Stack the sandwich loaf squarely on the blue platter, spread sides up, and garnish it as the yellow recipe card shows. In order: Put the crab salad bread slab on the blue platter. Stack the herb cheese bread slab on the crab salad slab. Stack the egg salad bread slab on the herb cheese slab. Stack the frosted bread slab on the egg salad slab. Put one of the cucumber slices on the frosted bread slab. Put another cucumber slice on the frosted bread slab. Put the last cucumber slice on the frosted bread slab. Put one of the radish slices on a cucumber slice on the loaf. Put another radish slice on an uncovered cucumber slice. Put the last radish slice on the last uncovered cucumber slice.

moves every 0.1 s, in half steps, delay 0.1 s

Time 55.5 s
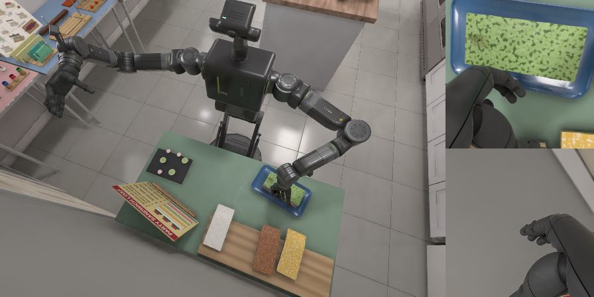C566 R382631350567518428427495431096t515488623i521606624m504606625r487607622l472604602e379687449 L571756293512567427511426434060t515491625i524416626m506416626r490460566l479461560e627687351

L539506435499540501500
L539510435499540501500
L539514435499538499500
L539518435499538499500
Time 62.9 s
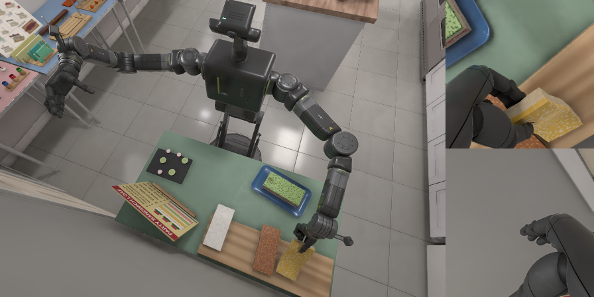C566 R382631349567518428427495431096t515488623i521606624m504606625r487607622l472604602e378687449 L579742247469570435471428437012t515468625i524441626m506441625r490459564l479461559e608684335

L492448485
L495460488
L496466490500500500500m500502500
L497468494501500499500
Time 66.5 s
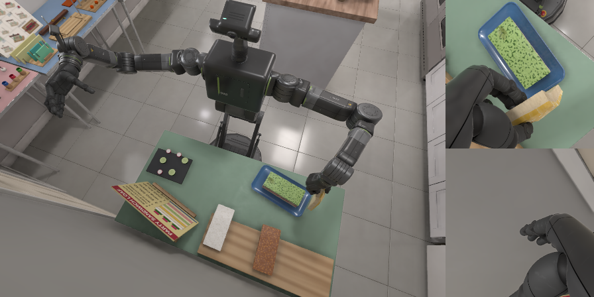C566 R382631349567518428427495431096t515488623i521606624m504606625r487607622l472604602e378687448 L600719302551579466566439457011t515467624i524441626m506441626r490459565l479461559e635680363

L499498501
hold
hold
L500498500
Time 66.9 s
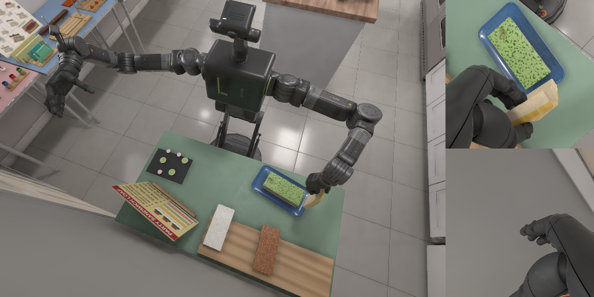C566 R382631349567518428427495431096t515488623i521606624m504606625r487607622l472604602e378687448 L600719302551579466566439457011t515467624i524441626m506441626r490459565l479461559e635680363

hold
hold
hold
hold
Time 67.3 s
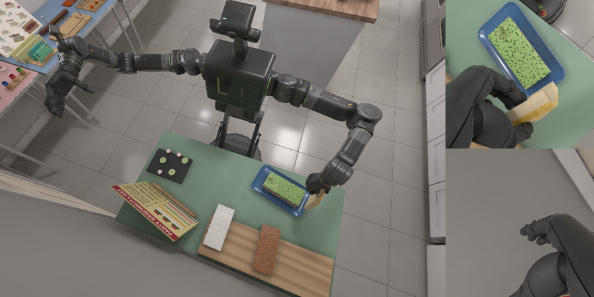C566 R382631349567518428427495431096t515488623i521606624m504606625r487607622l472604602e378687448 L600719302551579466566439457011t515467624i524441626m506441626r490459565l479461559e635680363

hold
hold
hold
hold
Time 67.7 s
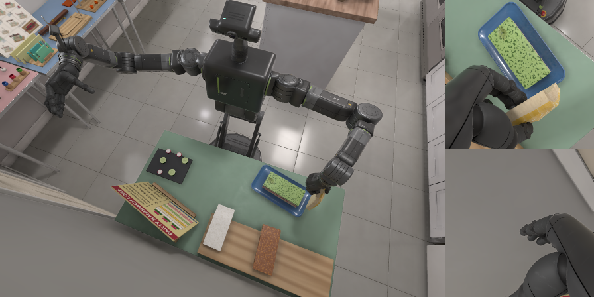C566 R382631349567518428427495431096t515488623i521606624m504606625r487607622l472604602e378687448 L600719302551579466566439457011t515467624i524441626m506441626r490459565l479461559e635680363

hold
hold
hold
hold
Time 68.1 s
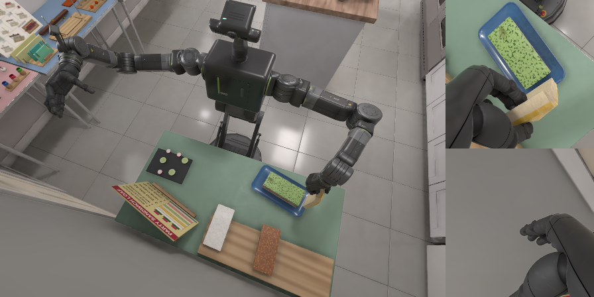C566 R382631349567518428427495431096t515488623i521606624m504606625r487607622l472604602e378687448 L600719302551579466566439457011t515467624i524441626m506441626r490459565l479461559e635680363

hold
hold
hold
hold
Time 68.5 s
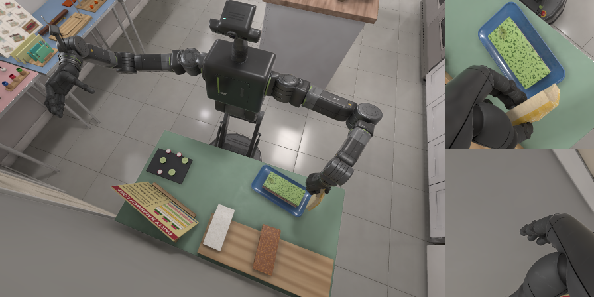C566 R382631349567518428427495431096t515488623i521606624m504606625r487607622l472604602e378687448 L600719302551579466566439457011t515467624i524441626m506441626r490459565l479461559e635680363

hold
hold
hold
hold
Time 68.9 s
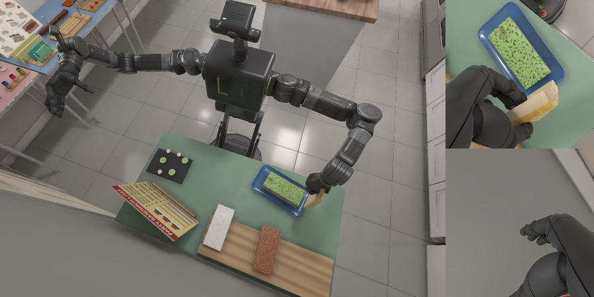C566 R382631349567518428427495431096t515488623i521606624m504606625r487607622l472604602e378687448 L600719302551579466566439457011t515467624i524441626m506441626r490459565l479461559e635680363

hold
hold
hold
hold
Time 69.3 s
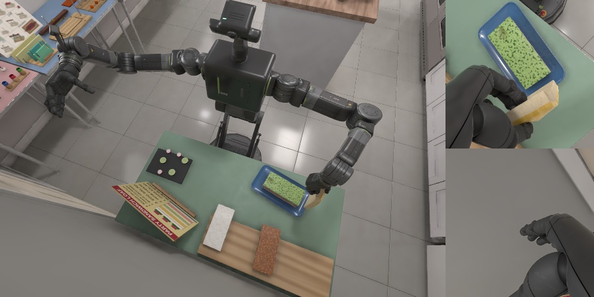C566 R382631349567518428427495431096t515488623i521606624m504606625r487607622l472604602e378687448 L600719302551579466566439457011t515467624i524441626m506441626r490459565l479461559e635680363

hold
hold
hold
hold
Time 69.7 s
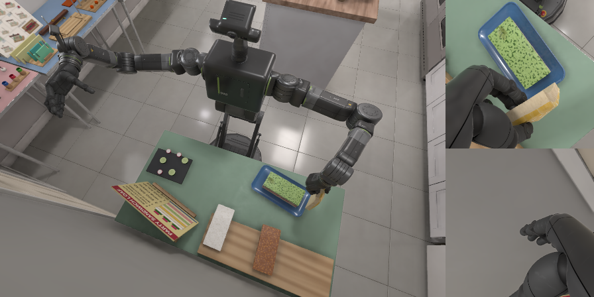C566 R382631349567518428427495431096t515488623i521606624m504606625r487607622l472604602e378687448 L600719302551579466566439457011t515467624i524441626m506441626r490459565l479461559e635680363

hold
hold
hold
L501516501
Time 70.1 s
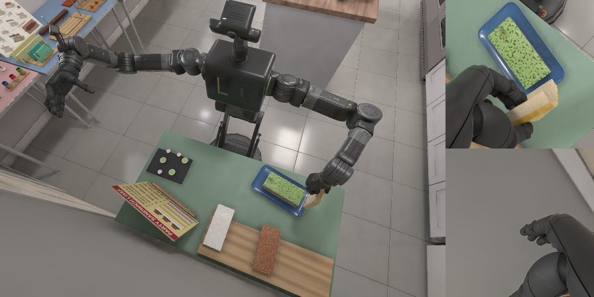C566 R382631349567518428427495431096t515488623i521606624m504606625r487607622l472604602e378687448 L600719302551579466566439457011t515467624i524441626m506441626r490459565l479461559e635680363

L501534504
L491538511
L479530519
L465520527
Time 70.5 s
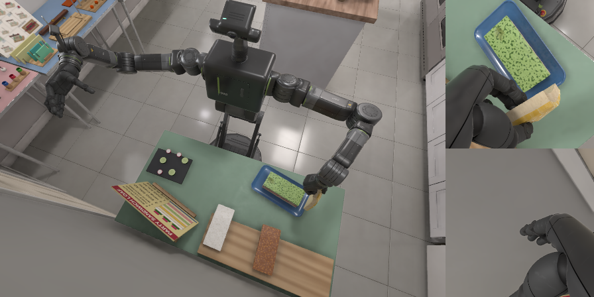C566 R382631349567518428427495431096t515488623i521606624m504606625r487607622l472604602e378687448 L598727304552579466566438457011t515467624i524441626m506441626r490459565l479461559e636681364

L452514533499500499500
L440514538497500497500e491494487
L434520541496500496500e487494480
L433530542496498496500e482496474
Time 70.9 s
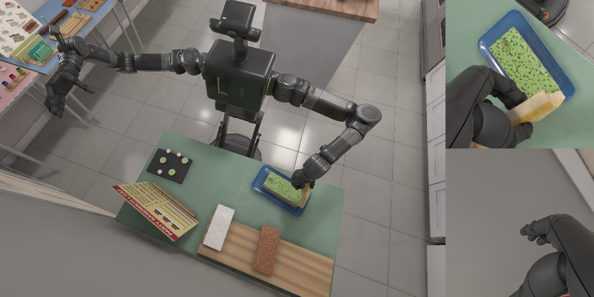C566 R382631350567517428427495431096t515488623i521606624m504606625r487607622l472604602e379687449 L586731312553577465565436459011t515467624i524441626m506442626r490459565l479461559e634680362

L434540543496498493500e475496466
L437544541495500491500e472502458
L440550538493500490500e463506453
L446556535492500488500
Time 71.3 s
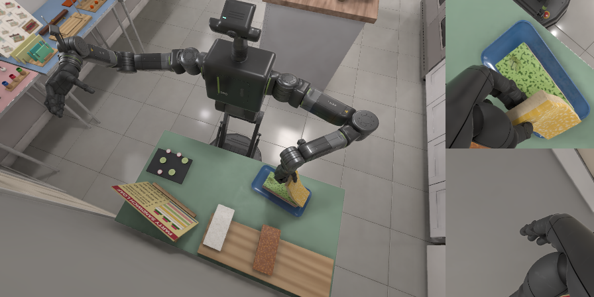C566 R382631350567518428427495431096t515488623i521606624m504606625r487607622l472604602e379687449 L572741320559572462560430462011t515467624i524441626m506442626r490459565l479461559e628681353

L449562533491500487500
L456564529491500487500
L463564525491500487500
L471560521491500487500
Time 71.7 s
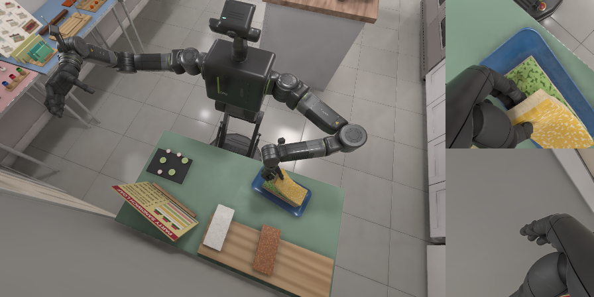C566 R382631349567518428427495431096t515488623i521606624m504606625r487607622l472604602e379687449 L563754326566562458552421467011t515467624i524441626m506442626r490459565l479461559e616686341

L478552514492500488500
L484544512493500490500e453522472
L488534508493500493500e466516480
L494520505e476510489
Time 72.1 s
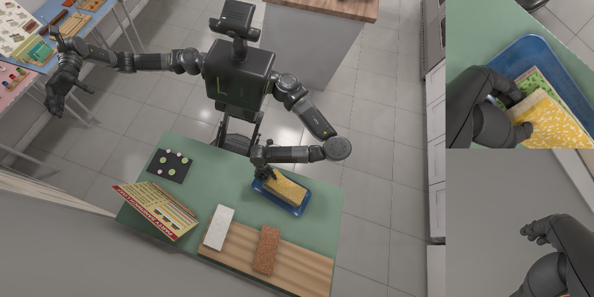C566 R382631349567517428427495431096t515488623i521606624m504606625r487607622l472604602e379687449 L559764328571554455545416472011t515467624i524441626m506442626r490459565l479461559e605691334

L500506503
hold
hold
hold
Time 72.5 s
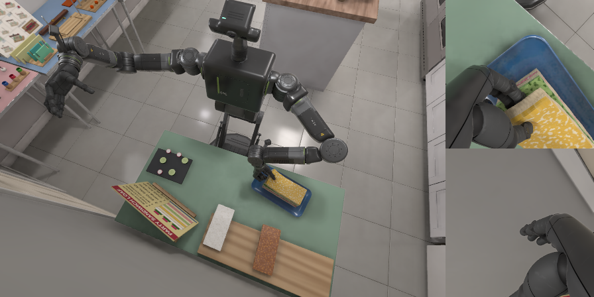C566 R382631349567518428427495431096t515488623i521606624m504606625r487607622l472604602e378687449 L558765329571553454545415472011t515467624i524441626m506442626r490459565l479461559e605691334

hold
L503498500
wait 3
Lm500500499
Lt500504500i500496500m500495500
Lt500508500i500491500m500490500l500500501
Lt500509500i500489500m500489500r500500501
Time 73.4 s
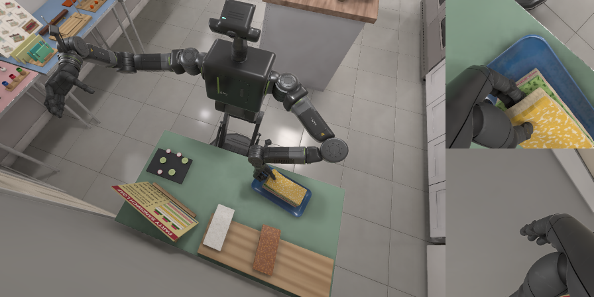C566 R382631349567518428427495431096t515488623i521606624m504606625r487607622l472604602e378687449 L559765329571553454545415472019t515471624i524437626m506437626r490459565l478461559e605691334

Li499491499m500491499
Li499494499
Lm500497500
Li500500501
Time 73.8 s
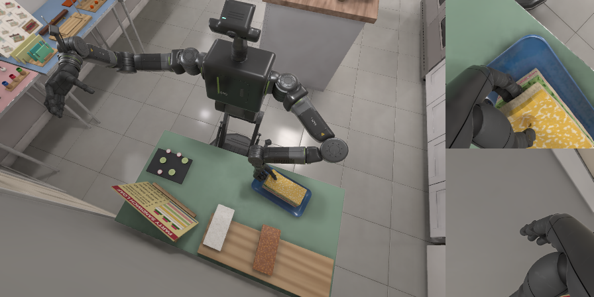C566 R382631349567518428427495431096t515488623i521606624m504606625r487607622l472604602e378687449 L559765329571553454545415472035t515477624i523427625m506427625r490460566l478461560e605691334

Li500502500
L501498501i500503500m500502500
L498496504
L496496504m500502500
L493496507i501501500
